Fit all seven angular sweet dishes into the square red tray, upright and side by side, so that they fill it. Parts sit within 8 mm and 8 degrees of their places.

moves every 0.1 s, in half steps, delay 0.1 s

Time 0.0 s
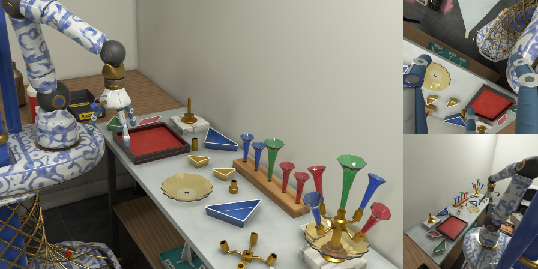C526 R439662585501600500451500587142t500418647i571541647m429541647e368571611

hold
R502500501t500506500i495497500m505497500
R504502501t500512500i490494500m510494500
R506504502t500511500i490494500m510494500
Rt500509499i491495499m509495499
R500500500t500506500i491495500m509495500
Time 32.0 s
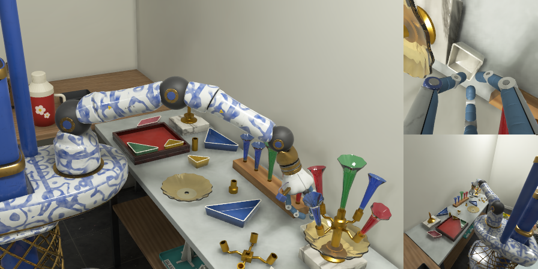C526 R586703541542590487471527592020t500482646i516509647m484509646e488625571

R506540499
R504538498
R506532499
R506524499
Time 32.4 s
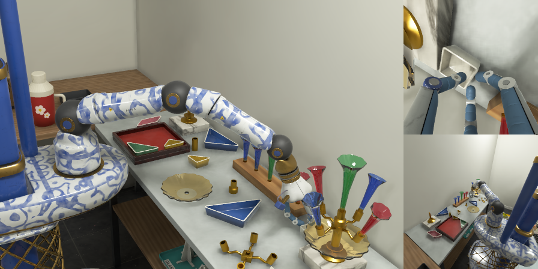C526 R586711541542590487471527592020t500482646i516509647m484509646e489629571

R507516498
hold
R506506499
Rt500502500i497499500m502499500
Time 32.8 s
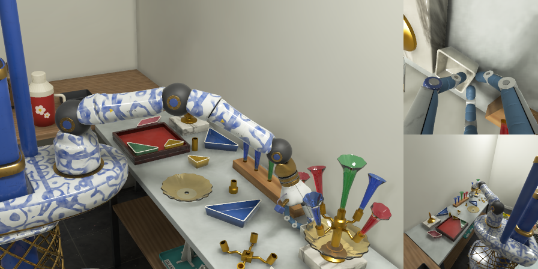C526 R586712541542590487471527592020t500482646i516509647m484509646e489630571

Rt500505500i495498500m504498500
Ri495497500
Rt500505500i495497500m504498500
Rt500505500i495497500m504498500
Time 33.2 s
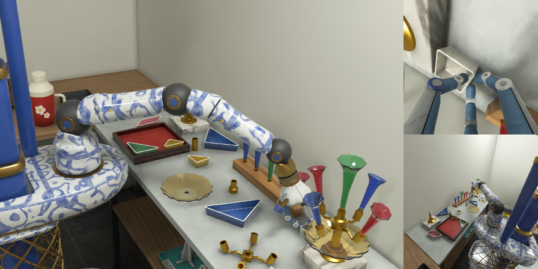C526 R586713541542590487471527592012t500487646i511507647m487508646e489630571

Rt500505500i495497500m504498500
Rt500499500i499499500m504497500
Rm504497500
Rt500499499m505496500
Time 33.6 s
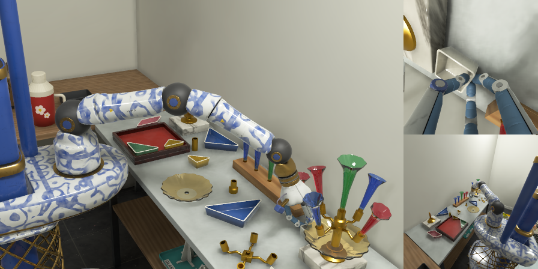C526 R586712541542590487471527592006t500488647i509506648m491506647e489629571

Rm505496499
Rt500512494i486491491m512492491
Rt500522488i474485480m523486480
Rt500529481i467481469m530482469
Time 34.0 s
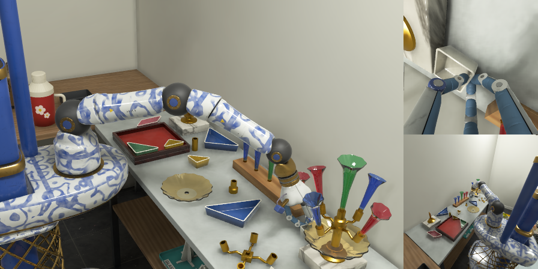C526 R586713541542590487471527592001t500488646i507504646m495504646e489630571

R504498501i468482471m529482471
R499494504
R491488508
R484482513
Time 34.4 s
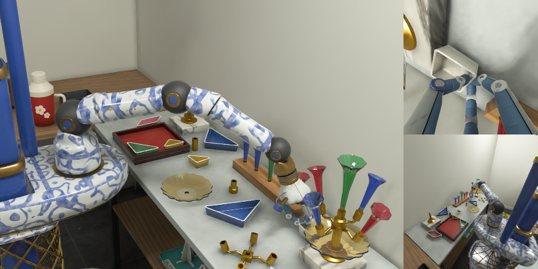C526 R584711542542590487471527592000t500490646i505504646m496504645e488626572

R473472514
R463468514
R457466509
R455466505e458422523
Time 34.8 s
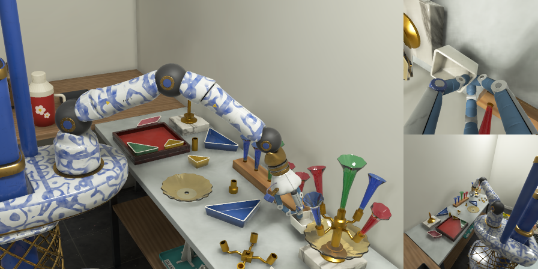C526 R577705545542590487471527592000t500490646i505504646m496504645e485616574

R463474501
R474482500500500503500
R490492497
R500500497
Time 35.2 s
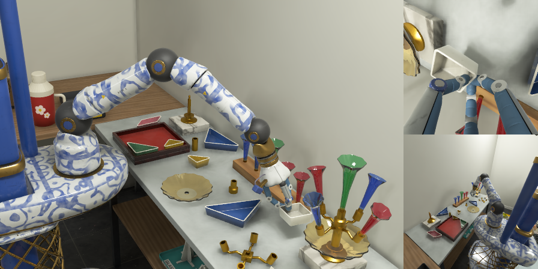C526 R569699546542590487471527592000t500490646i505504646m496504645e479606576

hold
hold
R495500509
R484496523500504500500
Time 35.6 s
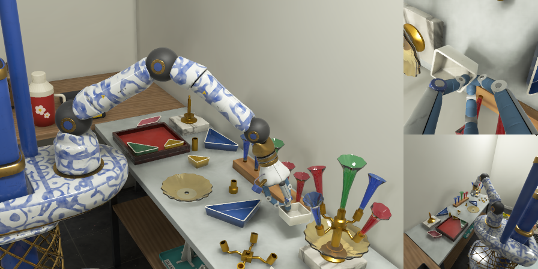C526 R568699546541590487471527592000t500490646i505504646m496504645e478604576

R470490540502506501500
R457486557502508501500
R445484572500510503500
R435480584502512504500
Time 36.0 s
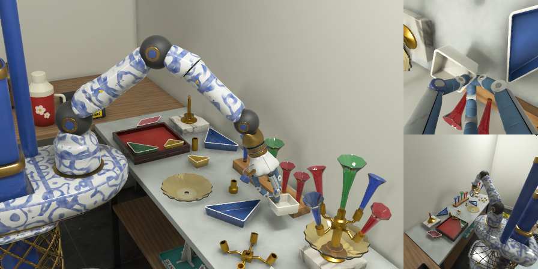C526 R559696558540590485476526594000t500490646i505504646m496504645e471595585

R430478587503514502500
R430480587503514502500
R430482587502512504500e426454579
R430486587502512504500
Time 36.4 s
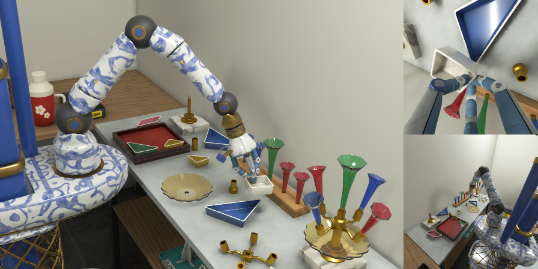C526 R543691577538591484485523596000t500490646i505504646m496504645e458586600

R432490589502514501500
R432494589502514501500
R430498590502512504500
R430502587502512504500
